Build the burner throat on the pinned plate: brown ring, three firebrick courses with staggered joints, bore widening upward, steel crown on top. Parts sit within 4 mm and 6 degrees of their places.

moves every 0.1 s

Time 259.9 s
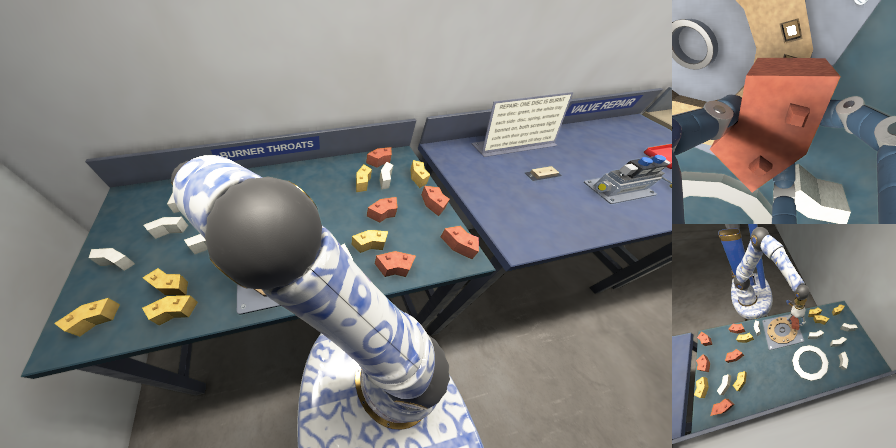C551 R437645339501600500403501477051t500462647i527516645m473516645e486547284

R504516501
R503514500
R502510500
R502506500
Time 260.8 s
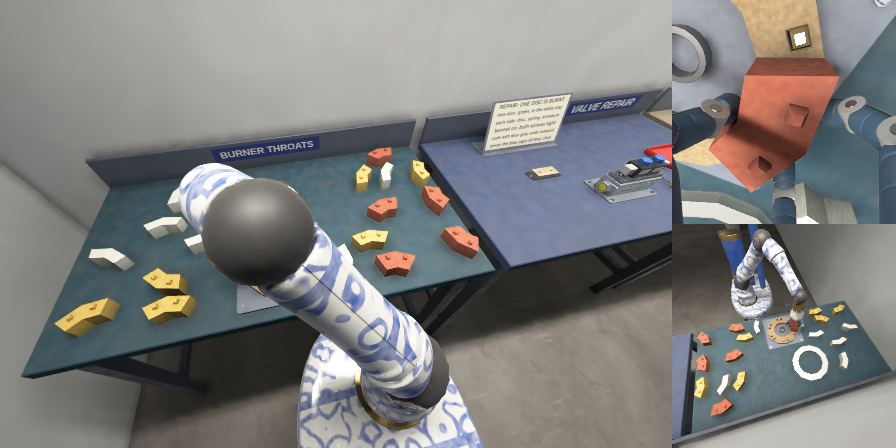C551 R438652339501600500403501477055t500459647i529517646m472517645e484548286

R501501500t500498500i502501500m498501500
Rt500495500i507504500m493504500
Rt500494500i511506501m489506501
Rt500497500i509505501m491505501
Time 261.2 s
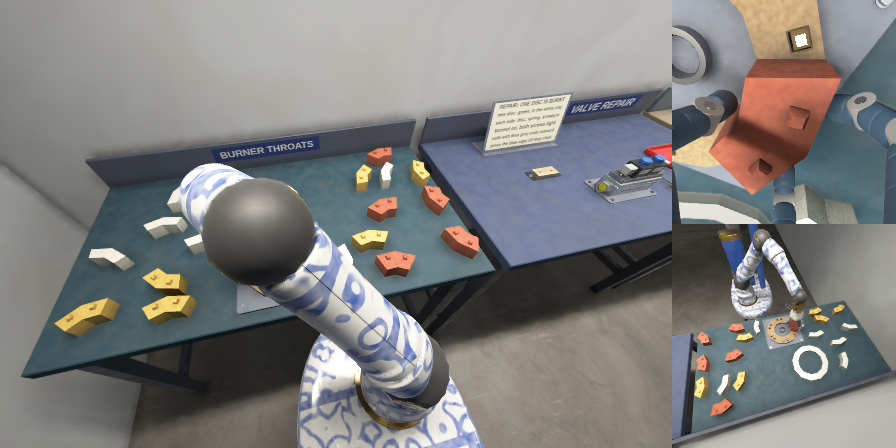C551 R439652339501600500403501477071t500454647i536521646m464521646e484548286

Rt500501500i505502501
R500497500t500501500
R500492500t500501500
R501483500
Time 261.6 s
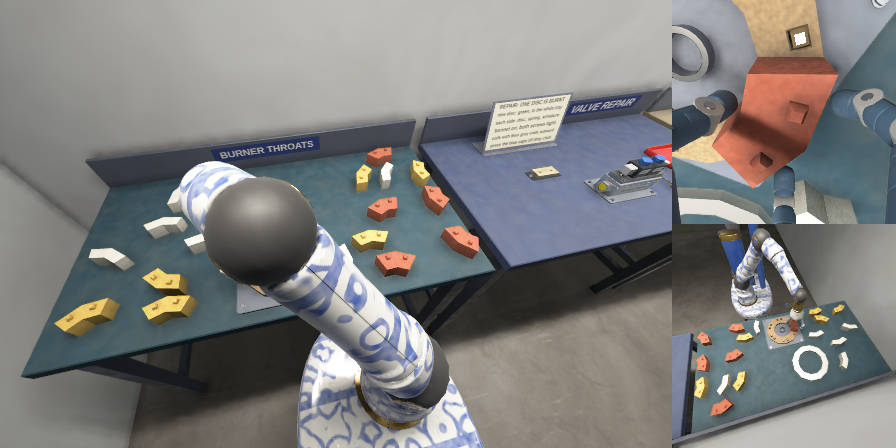C551 R439651339501600500403501477075t500455647i539522647m461523646e485548286

R502470500
R508464500
R519471500500498500500
R531481501499497500500e524486494
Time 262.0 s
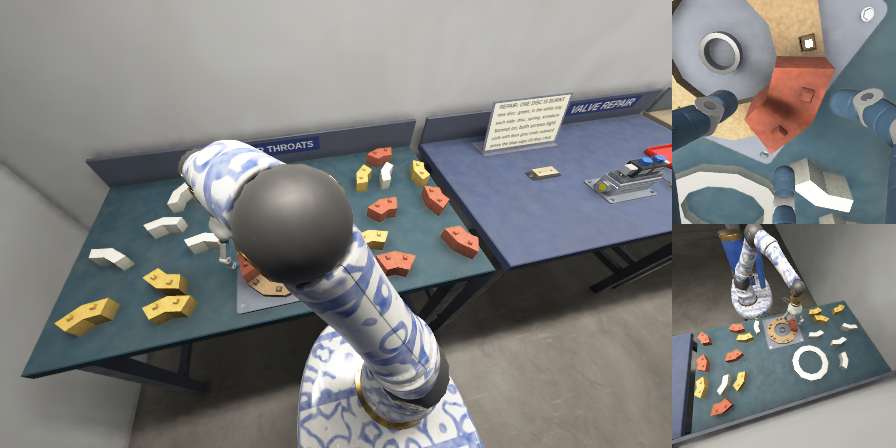C551 R444637339501600500403501475075t500455647i539522647m461523646e493543284

R543489502499497500500e528486494
R552495502500496499500
R556500502500496499500
R555503502500496500500
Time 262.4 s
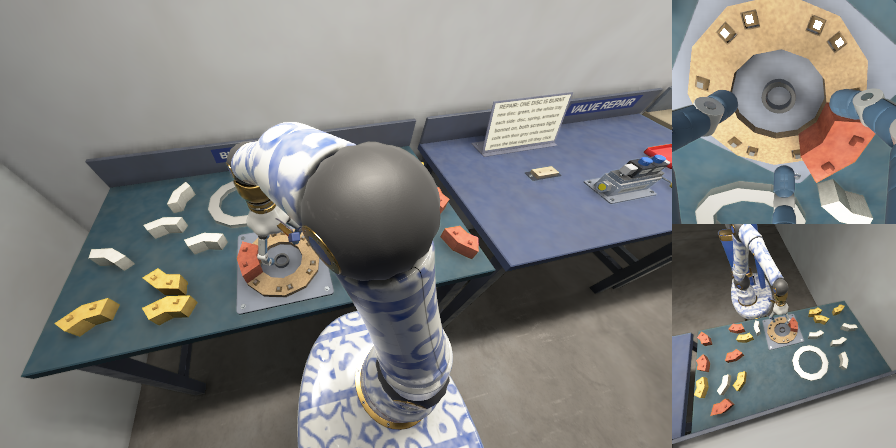C551 R466635340500600500405500470075t500455647i539522647m461523646e507537281

R555505502500495500500
R556507502499495499500
R555508502499496499500
R555508502500496499500
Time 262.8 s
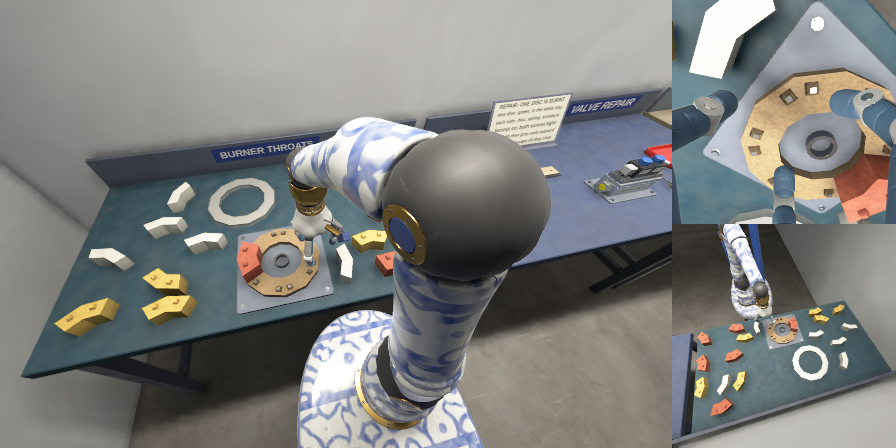C551 R490638341500600499407500463075t500455647i539522647m461523646e521533280

R555508502500496499500
R555508502500496500500
R555508502500495500500
R556508502500495499500
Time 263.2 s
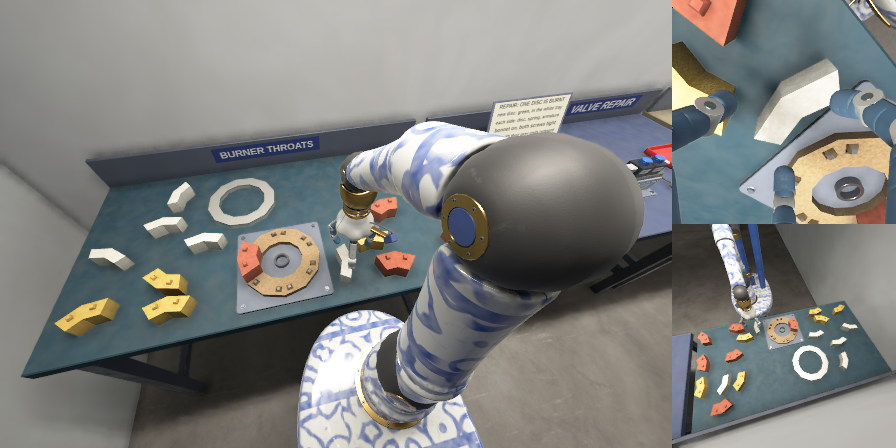C551 R514642342499600499410499457075t500455647i539522647m461523646e531533278

R555509503500496499500
R553508503500496499500
R551508502500496499500
R543507502501497499500
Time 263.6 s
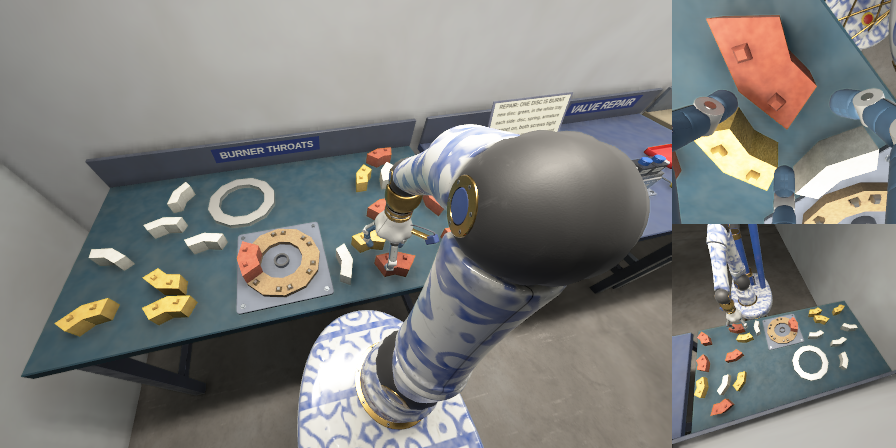C551 R536645343498600499413498451075t500455647i539522647m461523646e532533279

R529506502501498499500
R517504502
R507502502
R502500501500500499500
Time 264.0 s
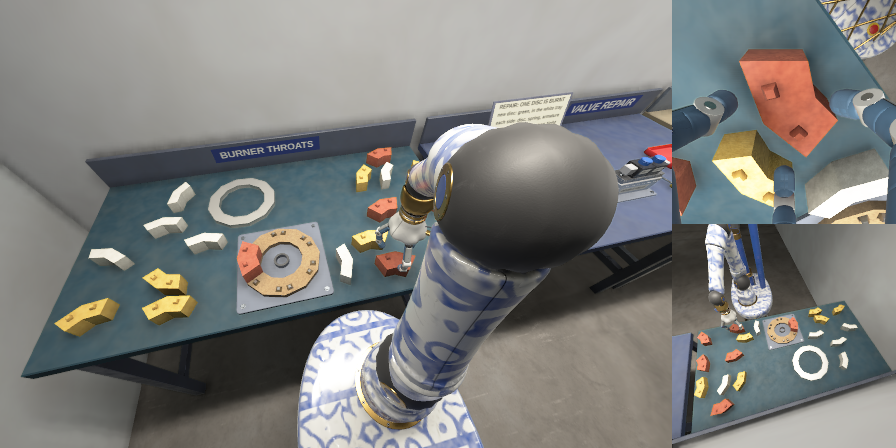C551 R543647343499600500413499450075t500455647i539522647m461523646e531533281

hold
hold
R500503501
R500506501500500499500t500502500i498500500m501499500e489501508
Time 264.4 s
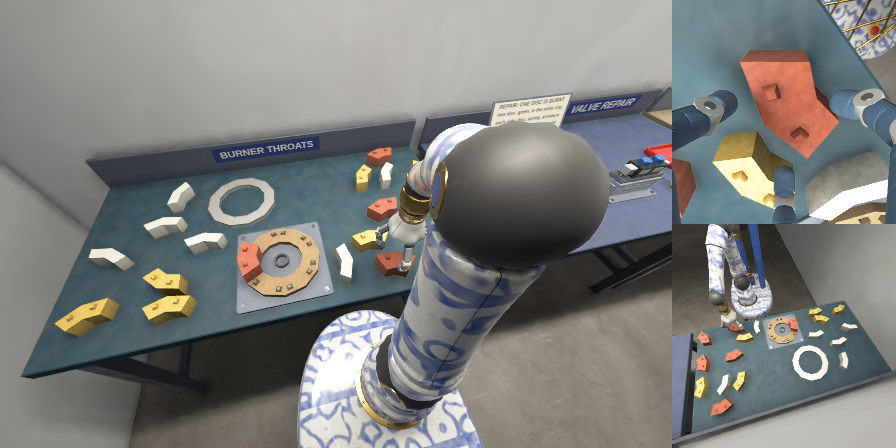C551 R543648344500600500413500450074t500455647i539522647m461523646e530533282

R499511501t500504499i495497499m505497499
R499515501t500502500i498499500m502499500
R500517501t500505500i496497500m504498500
R500516500i496498500m504498500
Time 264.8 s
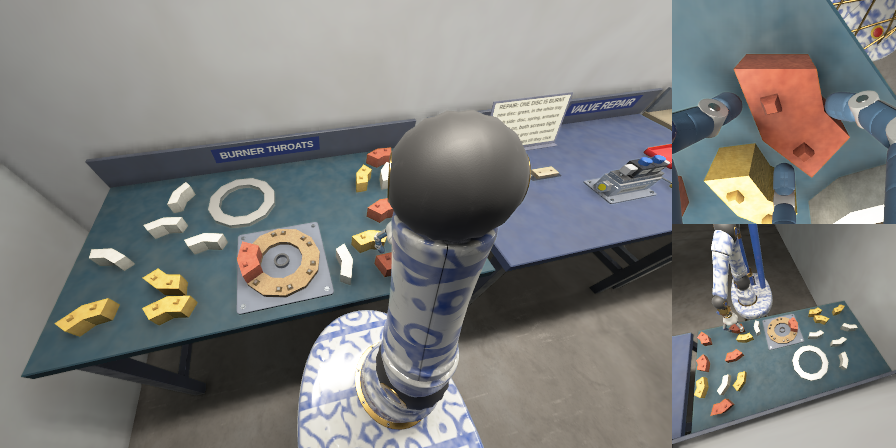C551 R542654344500600500413500450066t500459646i535520647m464521646e523535288

R500512500t500505500m504498500
R500507500t500505500i495498500m504498500
Rt500505500i499500500m503498500
Rt500500501m503498500
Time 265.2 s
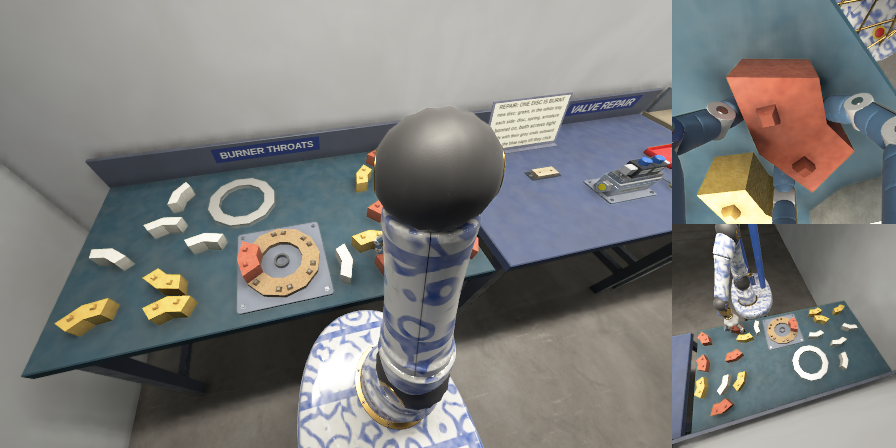C551 R543657344500600500413500450059t500464647i533520647m468519646e521536291

R500500500t500506499i491495498m508495499
Rt500513496i482489494m516491495
Rt500520493i475485490m523488491
R499495500t500518493
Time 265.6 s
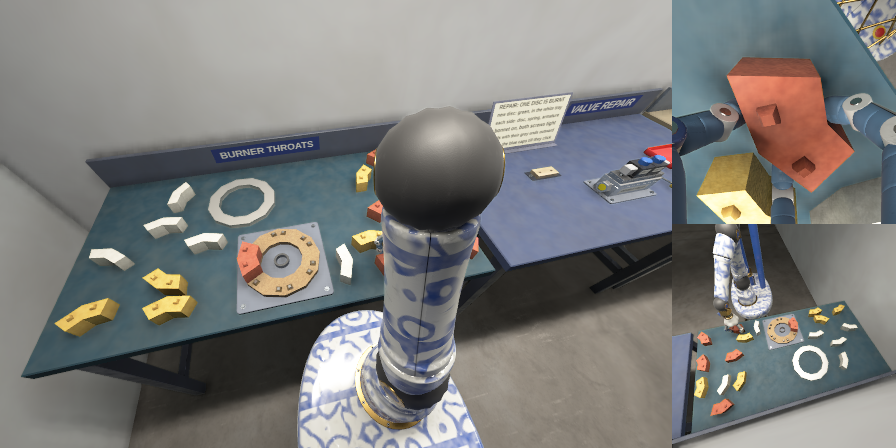C551 R543657344500600500413500450053t500467646i532519646m471515646e521536291

R498488500500501500500t500517494m521491492
R494483501500505500500i476485490
R487481502500509500500m521492492
R481480503500514500500i477485490m521493492
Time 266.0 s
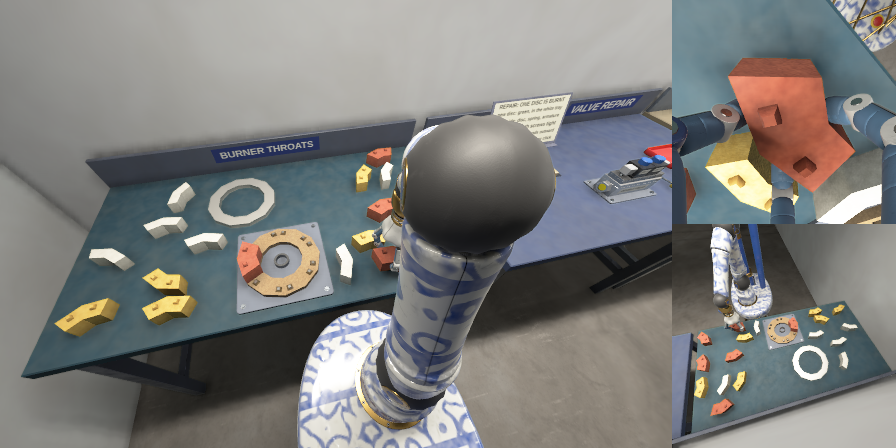C551 R538650344500600500409500459053t500467646i532519646m471515646e525534285

R476480503500517501500
R474481503500518501500
R474483503499519501500
R474486503499519501500
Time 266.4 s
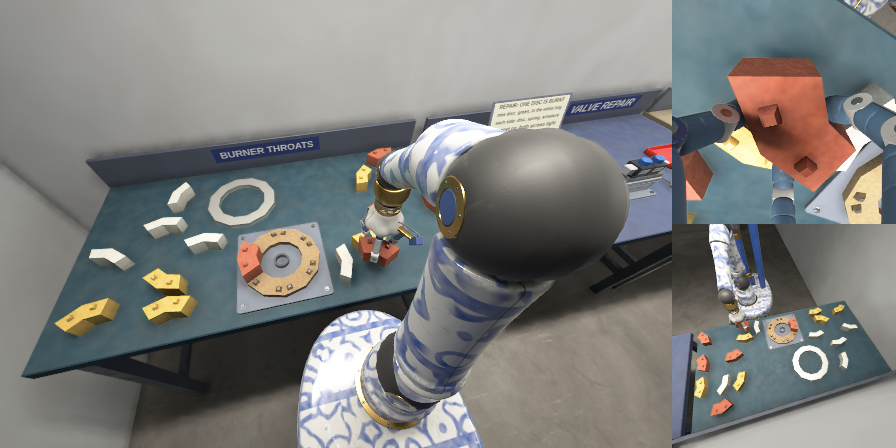C551 R527642346500600500401500485053t500467646i532519646m471516645e531533279

R473489503500519501500
R473491504500519501500t500515495i477484491m521494493
R474493504499519501500
R474495504499519501500
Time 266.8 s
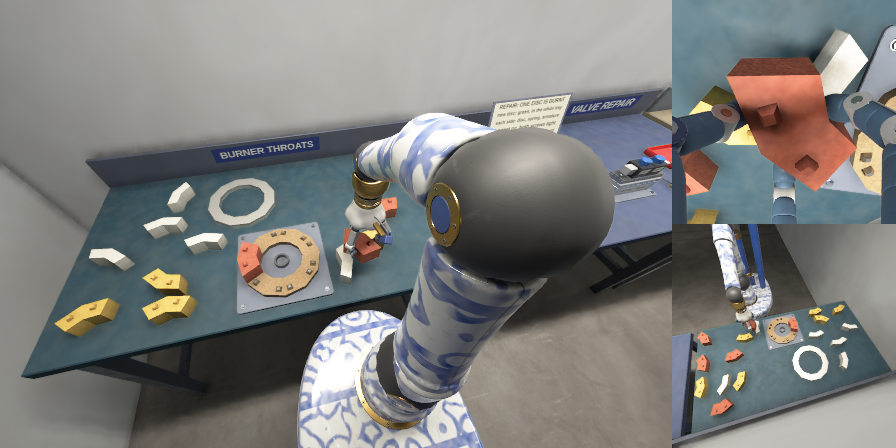C551 R516639347499600499401499513053t500467646i533518647m473517645e529533279

R474496503500519501500
R474497503500519501500
R473497503500519501500i475486490
R473497503499518500500
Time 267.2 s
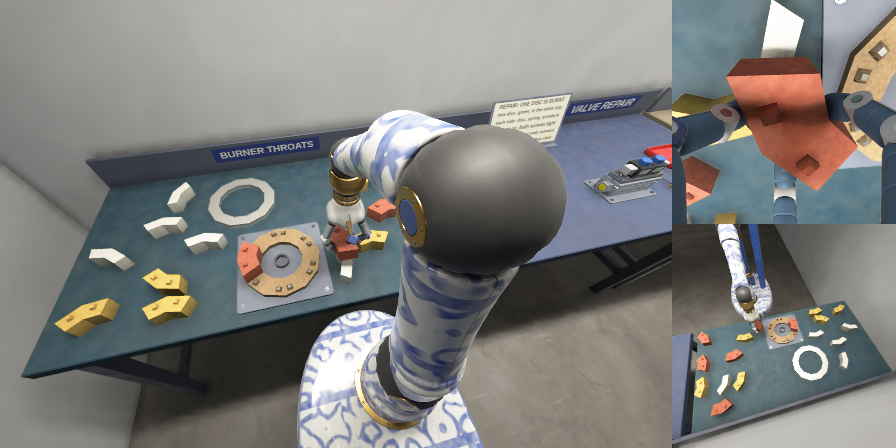C551 R504638348498600500409499541053t500467646i534518647m473517645e524533281

R474497504499518501500e480503503
R474498504500519501500
R474498503500519501500
R476498503500517501500
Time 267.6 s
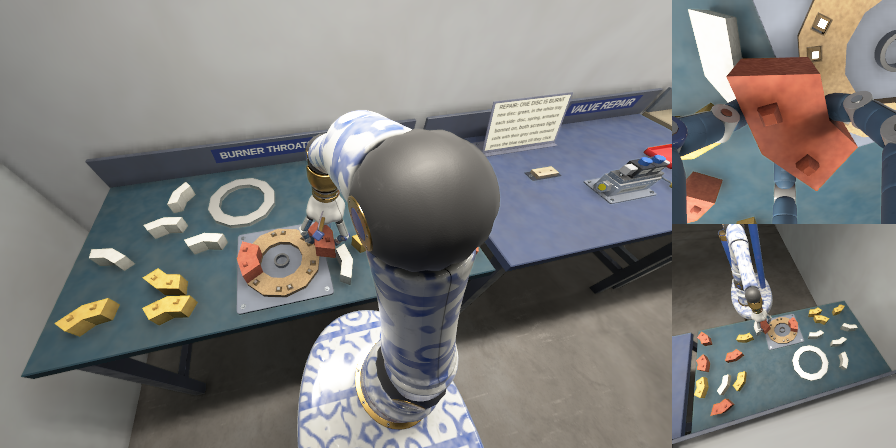C551 R494637350498600499422499562053t500467646i534518647m473517645e516535282

R479498503499515501500
R485498502499511500500
R491498501500507500500
R496499501
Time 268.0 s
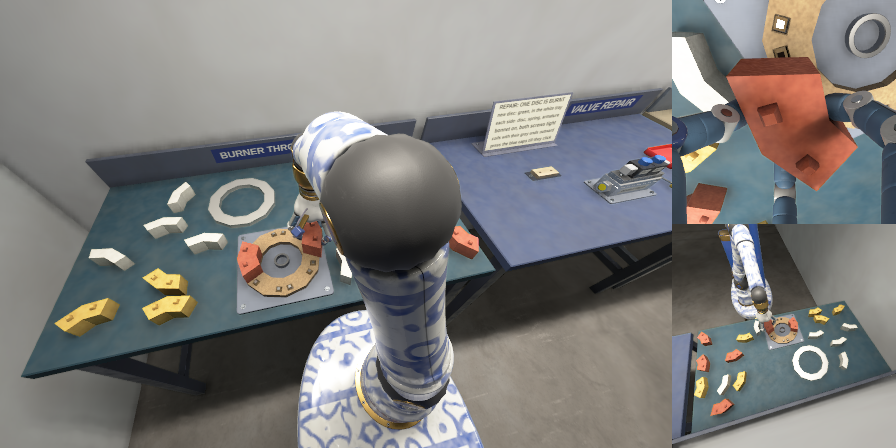C551 R487637351498600499434499575053t500467646i534518647m473517645e511536283

Rt501515495i474486490m519494493
R500499500500500501500
hold
R501500500
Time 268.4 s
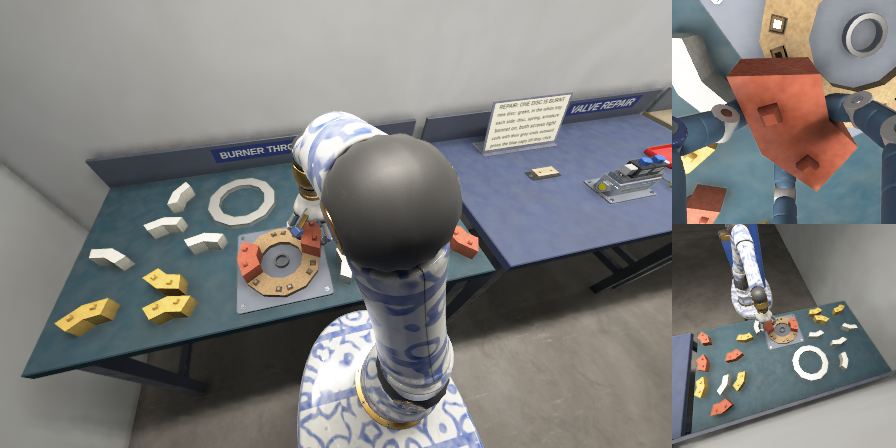C551 R487637351497600499434498575053t500467646i534518647m473517645e511536283

R500505499
R499510498500499500500
R497515499
R497519500
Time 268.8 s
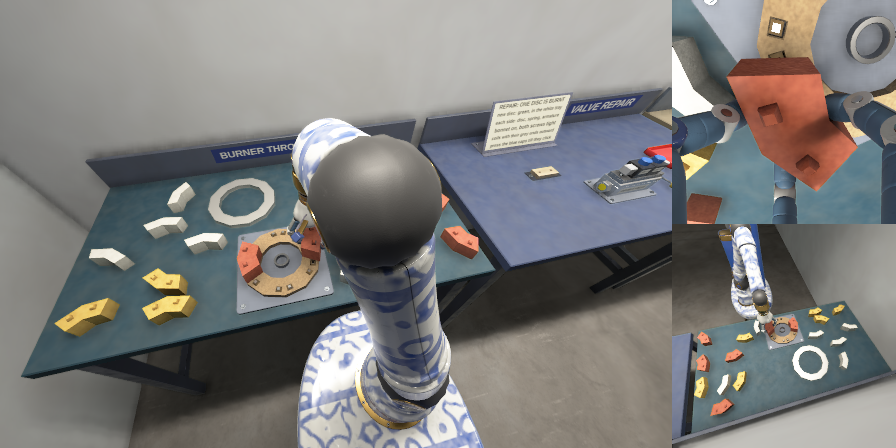C551 R486643350497600499433499575053t500467646i534518647m473517645e508537284

R497520499t501514495i474487489m518495493
R497517499
R497513499
R498510499
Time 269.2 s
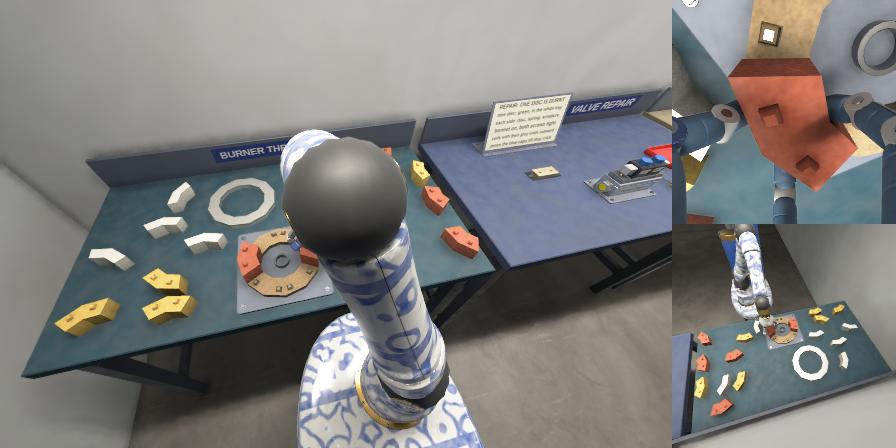C551 R485650350497600499434499575053t500468645i533519647m472517645e503539286

R499506499
R499504500t501510497i480489493m514495496
R499502501t500503499i493496498m505499499
R500501500500499501500t500499500i501500500m499500500
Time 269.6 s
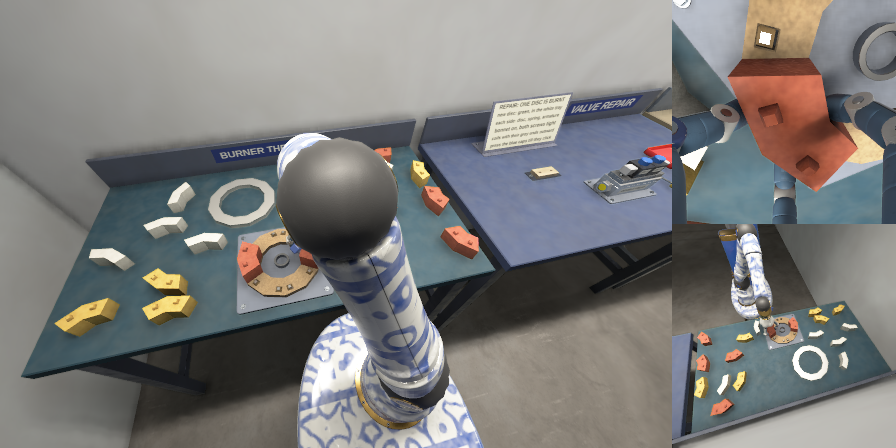C551 R484652350497600499433498575054t500467646i534519647m472517646e502540287

Rt500499500i501501500m499501500
Rt500498500i501501500m498501500
Rt500498500i501501500
Rt500493500i504502500m494504500
Rt500491501i506504500m492504501
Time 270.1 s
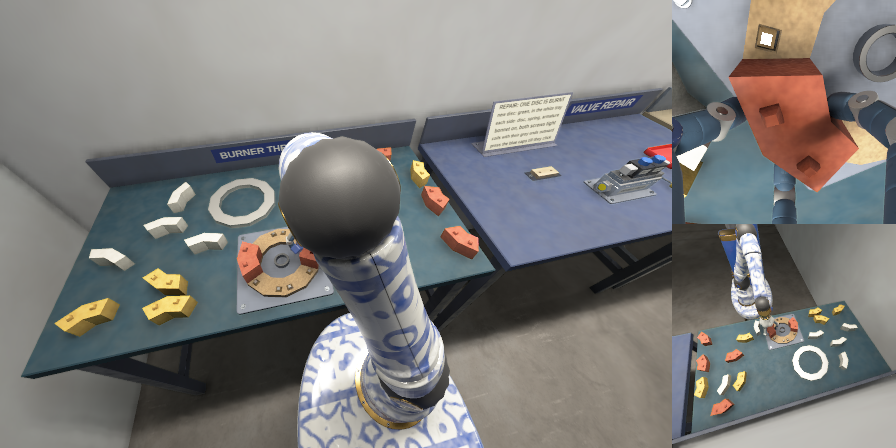C551 R484652350496600499433498574061t500463646i537521647m469519646e502540287

Rt500492501i504503500
Ri501501500m495502501
R500497500i499499500e497501497
R500491500e501499495
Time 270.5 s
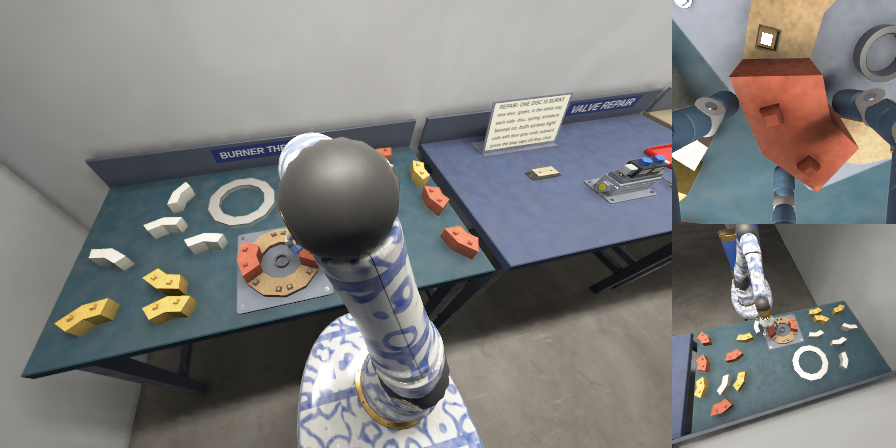C551 R484652350496600499433498574074t500456647i540523647m462522647e501540287

R500482500
R501471500
R504469500500501499500
R510475501500502499500
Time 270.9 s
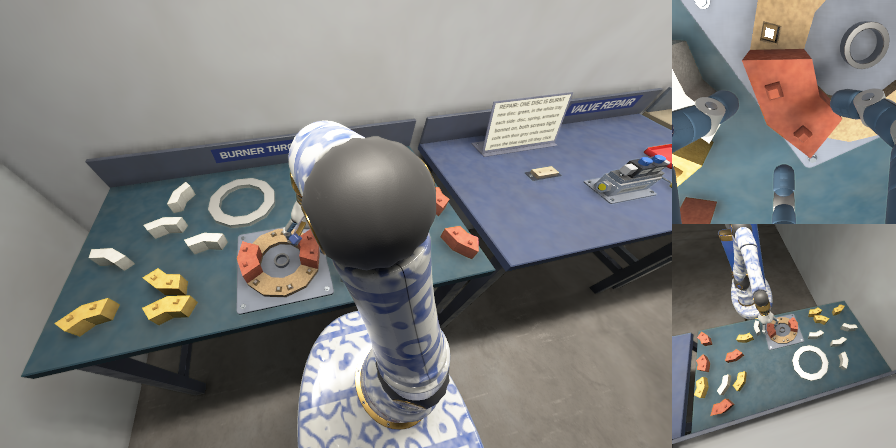C551 R485641350496600499433498574074t500456647i539523647m461522647e508537283

R520484502500503500500
R534491503500504500500
R545497504499506499500
R551500504499507499500
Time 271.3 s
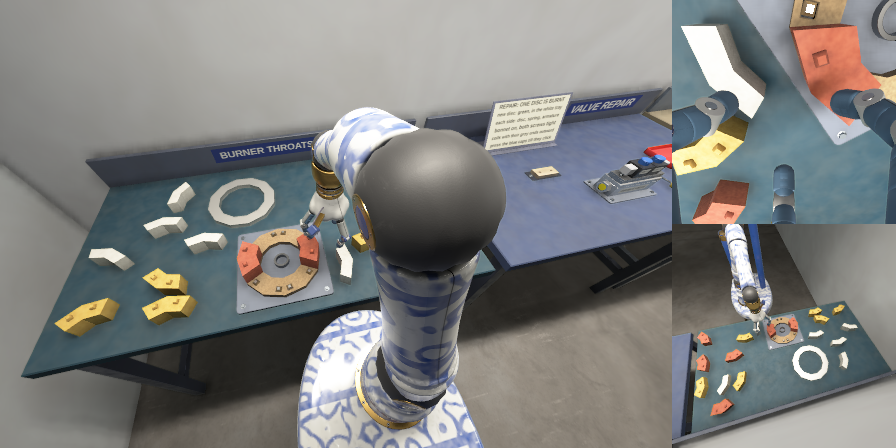C551 R498636351496600499438498578074t500456647i539523647m461522647e517534282

R553502504500508499500
R555504504500508499500
R555505505500508498500e501501505
R554506505500507498500e495502509
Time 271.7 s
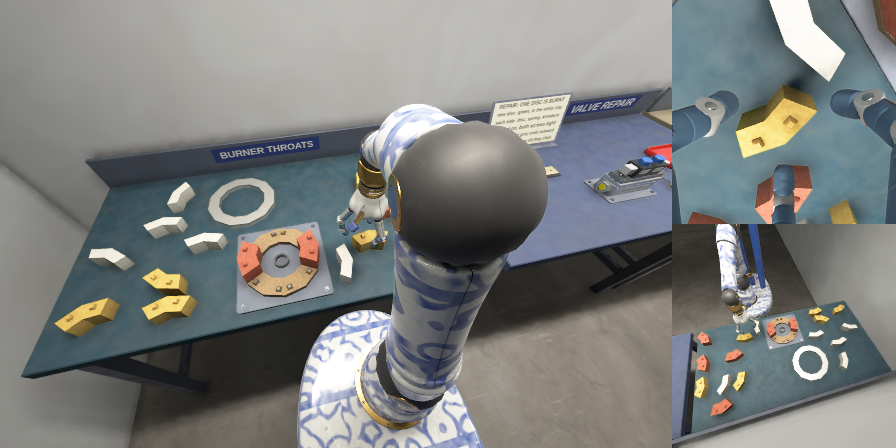C551 R522637353497600499448499585074t500456647i539523647m461522647e522534283

R554506505500507498500e493503514
R555506505500508499500e492504519
R554506505500508499500e492506524
R555506505501508498500e494508528
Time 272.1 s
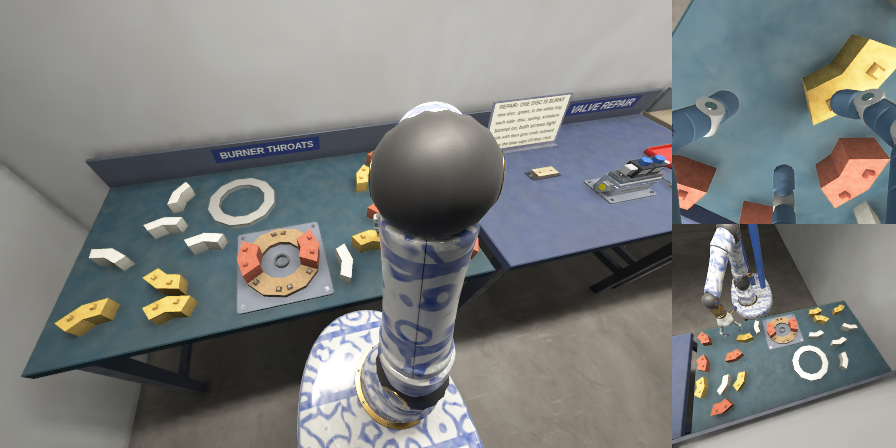C551 R545640355498600499458499591074t500456647i539523647m461522647e519536291

R555507505501508498500
R555507505500508498500
R555506505500507499500
R554506505501507499500
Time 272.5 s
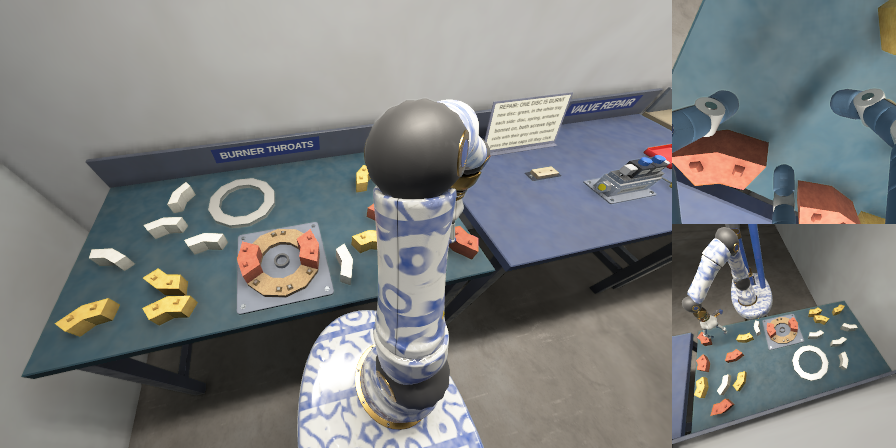C551 R569643357499600500468500595074t500456647i539523647m461522647e522541306

R552506505501507498500e516516532
R549505504500507498500e517517530
R539505503500506499500e516514523
R526504502501504499500
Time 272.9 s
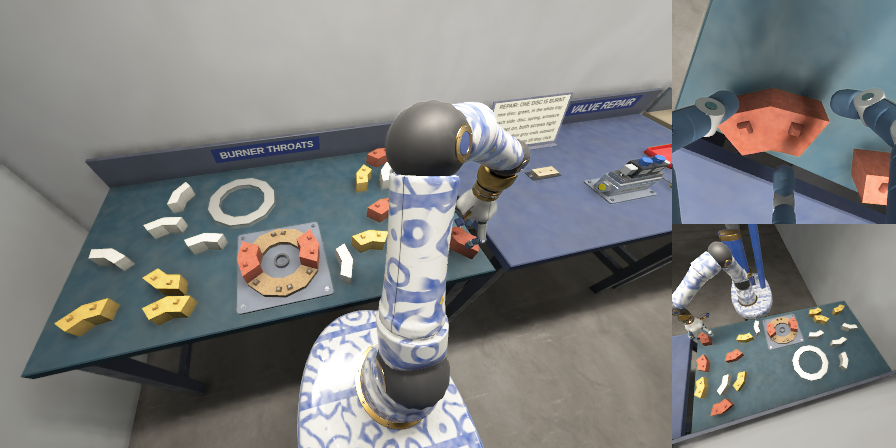C551 R590646359500600500478500598074t500456647i539523647m461522647e529548318

R513503502
R505501501
hold
hold
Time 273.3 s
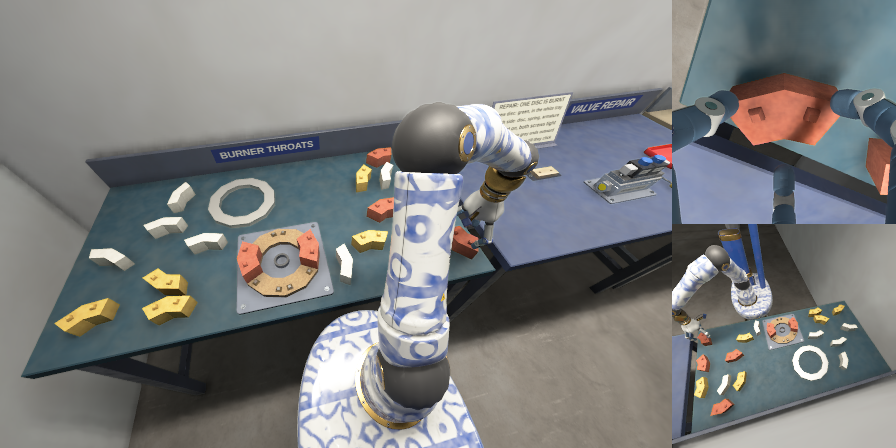C551 R594647360500600501479499598074t500456647i539523647m461522647e531549320

hold
R500504500
R500508500m501500500
R500513500t500504499i495497499m505497499
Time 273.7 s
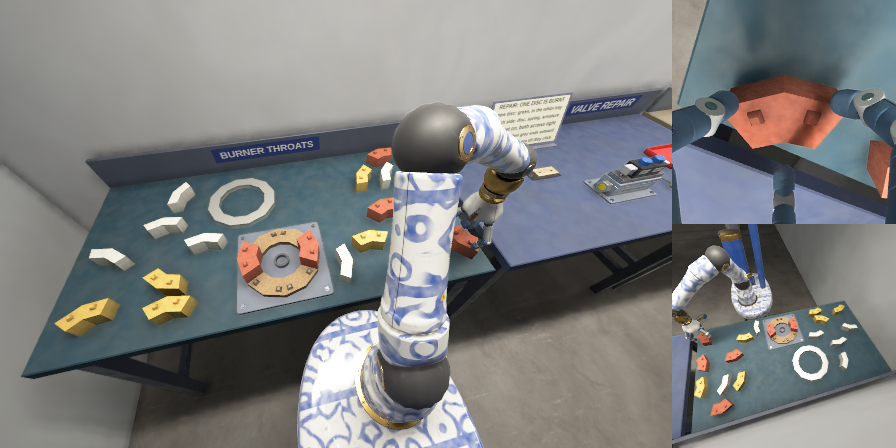C551 R594648360500600501479499598074t500456647i539523647m461522647e531549321

R500516500t500502500i498499500m502499500
R500516500t500505500i496498500m504497500
R500515500t500504500i496498500m504498500
R500512500t500505500m504497500
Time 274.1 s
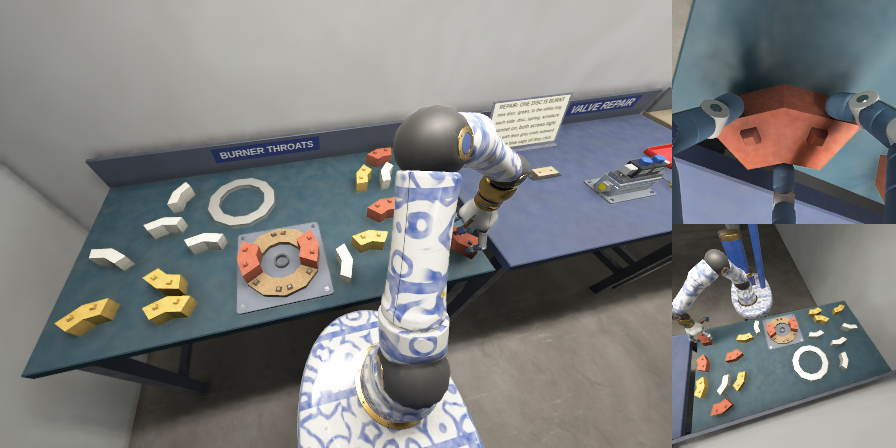C551 R593655360500600501479499598064t500460646i535520647m466520647e533552324

R500508500t500505500i496498500m504498500
Rt500499500i496498500m504498500
Ri499500500m501500500
Rt500507498i492495498m509494497
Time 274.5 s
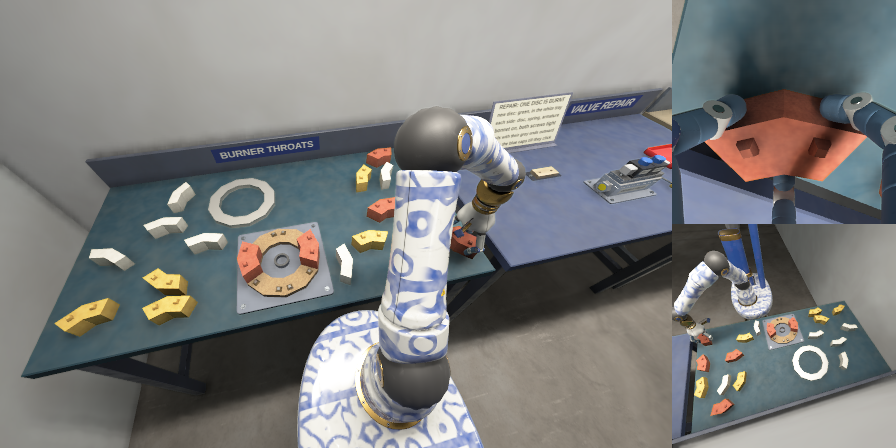C551 R593657360500600501479499598060t500461646i533519647m468519647e533552324

Rt500516496i483490494m518490494
Rt500521494i476487491m525486490
R499495499
R496490498t500517495i479491492m525485490
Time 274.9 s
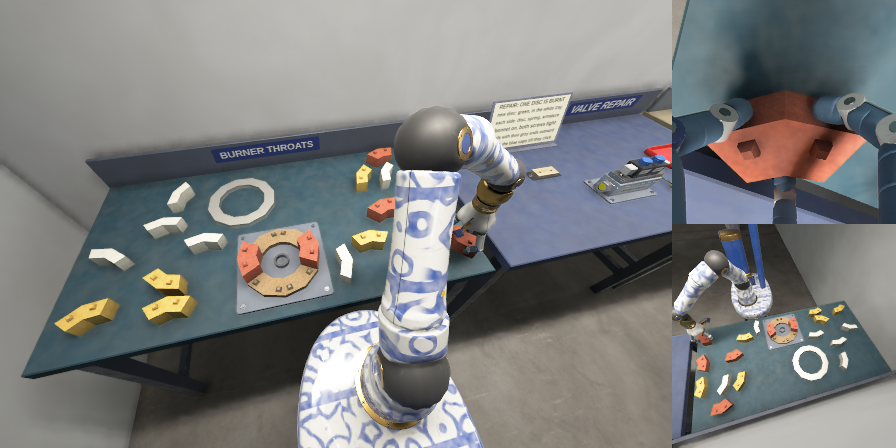C551 R593656359500600501479499598053t500466646i530514645m469519646e533552324

R486487496500498501500t500516495
R475486493500497500500i479493492m524484490e483487482
R463484490500496500500e477482472
R454484487500495500500e477479463
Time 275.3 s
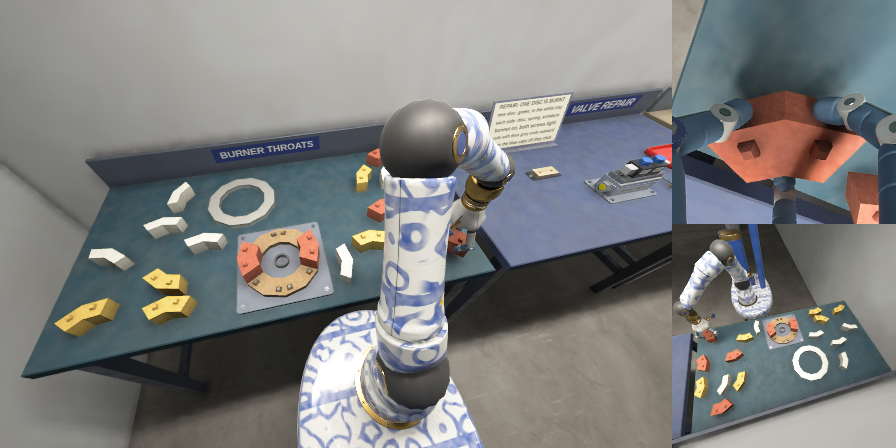C551 R581650356500600501474499597053t500466646i529515645m469519646e526546315

R451485486500494500500i479494493m523485491
R450486486500494500500
R449486485500494501500
R449487485499494501500
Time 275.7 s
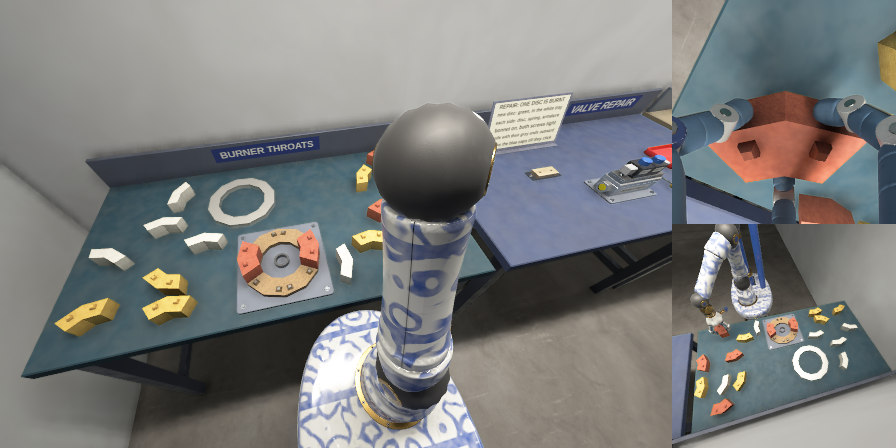C551 R559644350500600502466498594053t500467646i528516645m468519647e521537295

R449489485499494500500
R449491485499494500500i479494493m524485490
R450492485500494501500e558498466
R451492487500494501500e538502479
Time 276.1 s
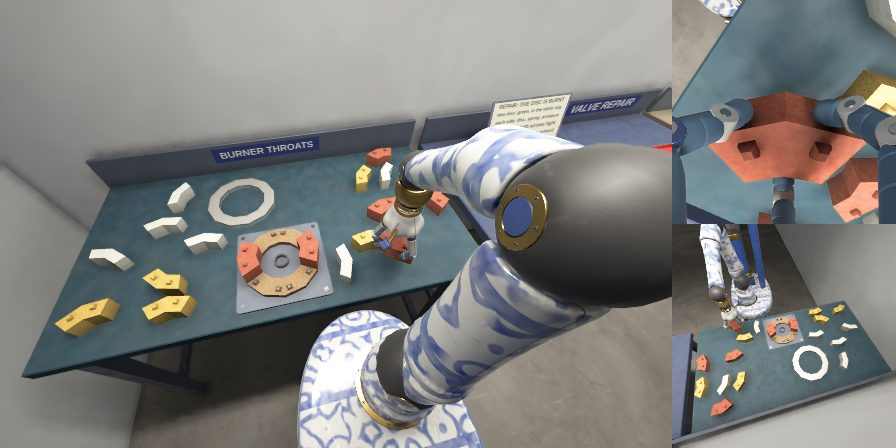C551 R537641343501600502458499591053t500467646i528516646m467518647e540533275

R449492487500494500500
R448493485500494500500
R449494485500494501500i479495493m525485490
R449494486500494501500
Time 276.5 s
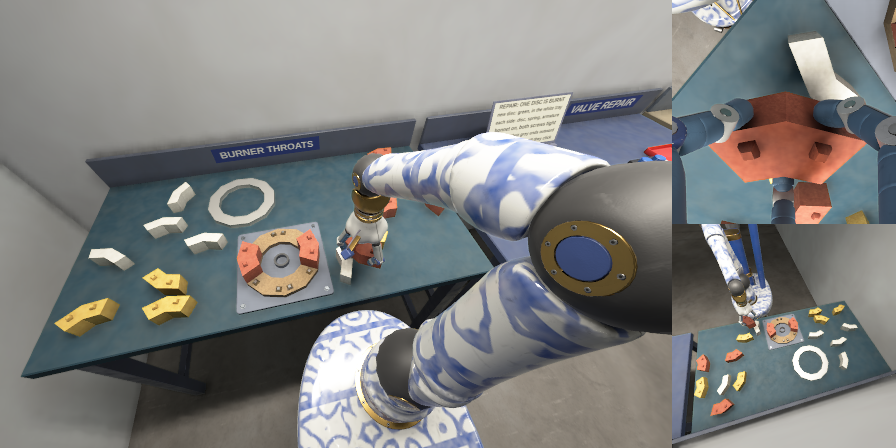C551 R515638337501600503449498586053t500467646i528517646m467518647e545533272

R449495486500494501500
R448496486500494501500
R449497486500493501500
R448498486500493501500
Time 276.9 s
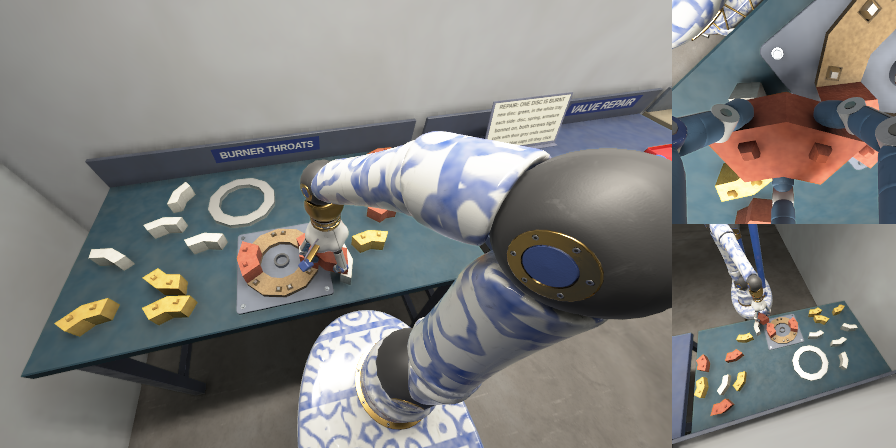C551 R493636331501600503441498581053t500467646i527517646m467518647e538533274

R448499486500494501500
R448499486500494501500t499514495i480494493m526486490
R448499486500494501500
R449500486499494501500
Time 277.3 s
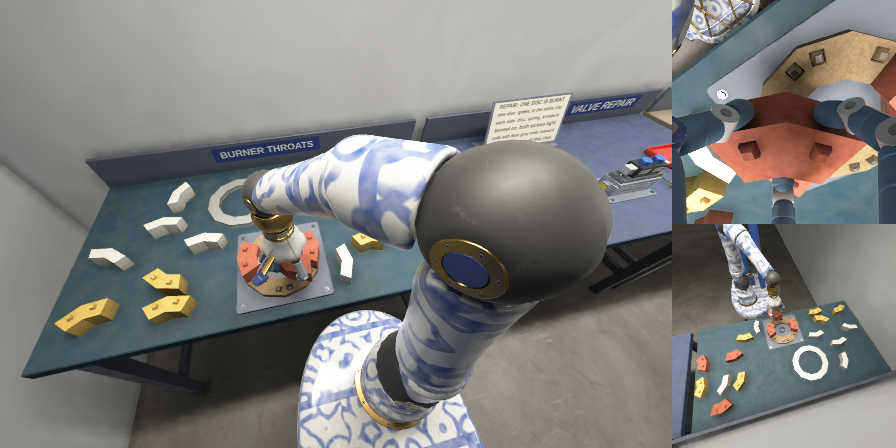C551 R471636324501600504434498576053t500467646i527517646m467519647e526533276

R452501487499495501500
R457501489500495500500
R469501492500496500500
R481501495500497501500e485503497
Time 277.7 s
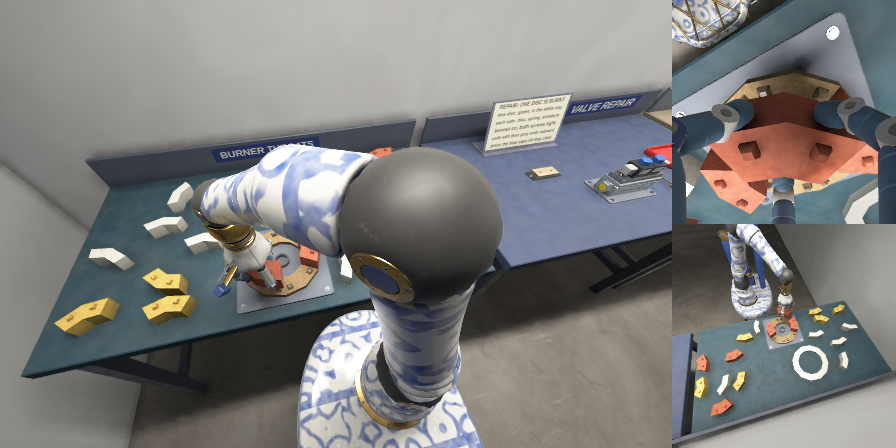C551 R456637320502600503430499571053t500467646i527517646m467519647e514534277

R491501498t499514495i481495493m527487489
hold
hold
Rt499513496
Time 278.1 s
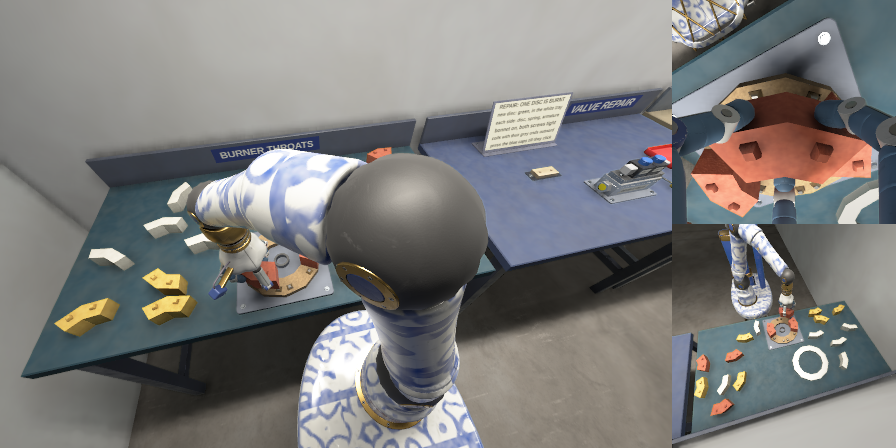C551 R454637320501600503429498571053t500468645i528517646m467519647e512535276

R500500500
R500504500500501500500
R501509500
R501514501
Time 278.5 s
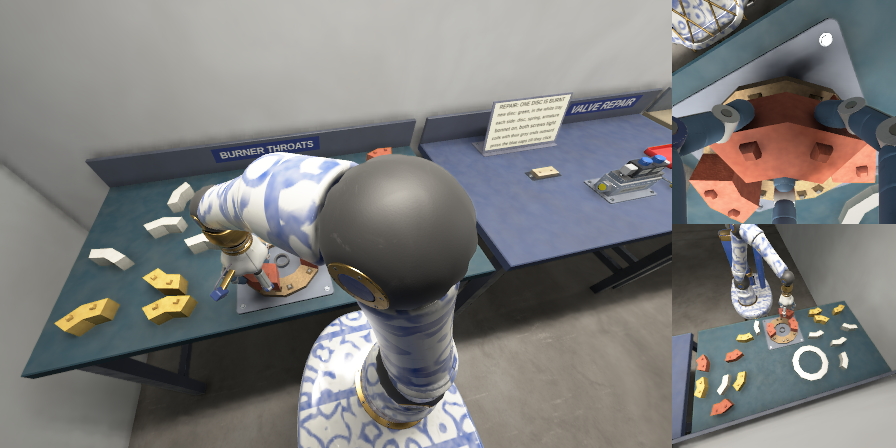C551 R454640320501600503430498571053t500468645i528517646m467519647e511535276

R501518502
R501519503
R501517504
R501514503t499512496i481496494
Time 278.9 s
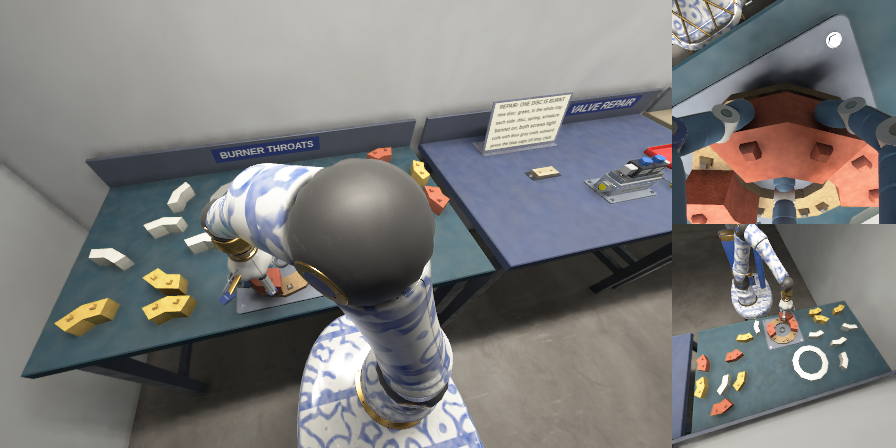C551 R455648321501600503430498571053t500468645i528517646m467519647e505537277

R501510502
R501506501
R501504501t499509498i486496496m521489493
R500502500t500503499i495499499m507496498
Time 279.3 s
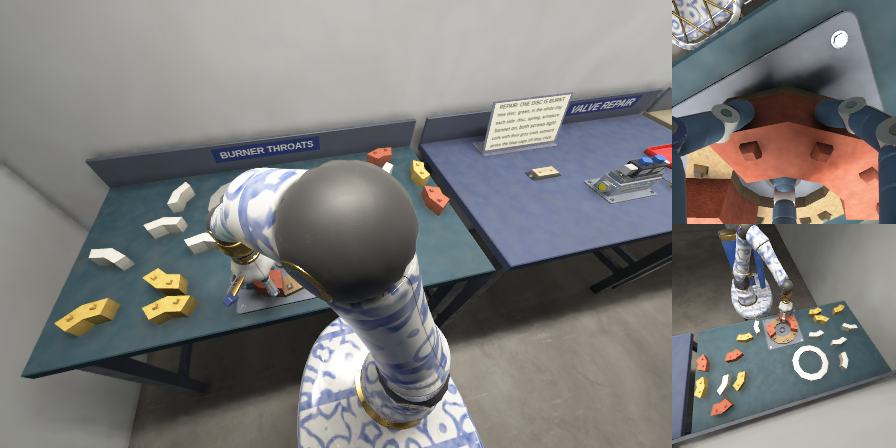C551 R455651322501600503430498571054t500467646i528517646m467519647e503538278

R500501500500501500500t500499500i500501500m499500500
R500501500t500499500i501501500m499501500
Rt500498500i501501500m499501500
Rt500498500i502501500m499501500
Rt500493500i506504500m496502500
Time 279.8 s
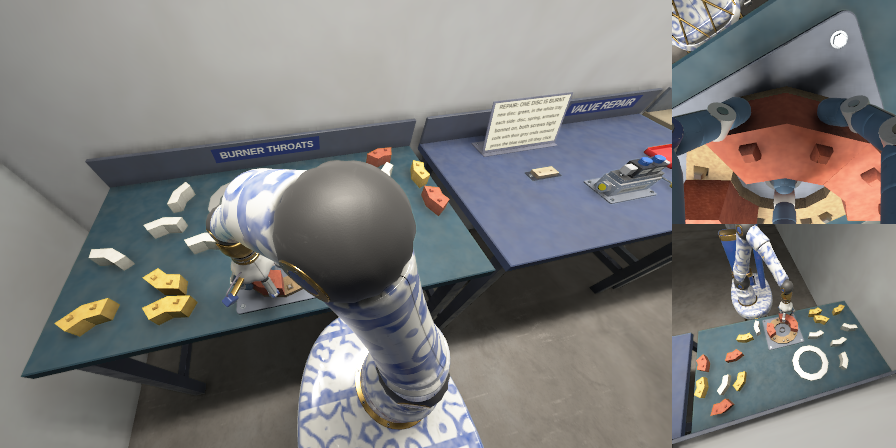C551 R455652322501600503430498572059t500464646i530519646m464521647e503538278

Rt500491500i510505500m494503499
Rt500492501i508504501m496502500
Rm499500500
R500496500i502500500
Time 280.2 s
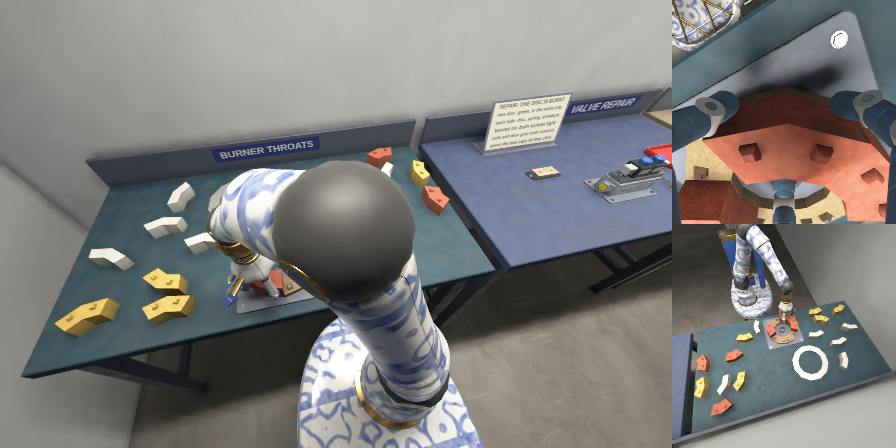C551 R455652322501600503430498572075t500455647i539523647m460523647e503538278

R500491500
R501481501
R502469502
R508466506500501500500
